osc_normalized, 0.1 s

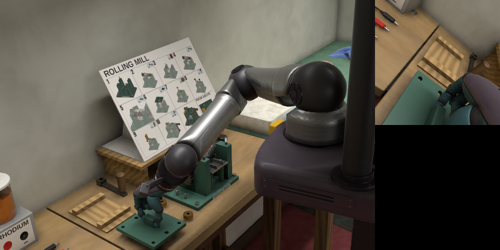R 451 124 49, 0 0 -100, 99 -16 0, 18, tips 15 24 124, 15 68 125, 6 45 62, -10 42 56, -22 42 51. Camera -195 950 798, 48 -77 -42, -86 -50 -6

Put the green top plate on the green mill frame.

[-0.004, -0.016, 0.069, 0.000, 0.000, -0.042, 0.95, 0.000, 0.000, 0.000, 0.000, 0.000, 0.000, 0.000, 0.000, 0.000, 0.000, 0.000, 0.000, 0.000, 0.000, 0.000]
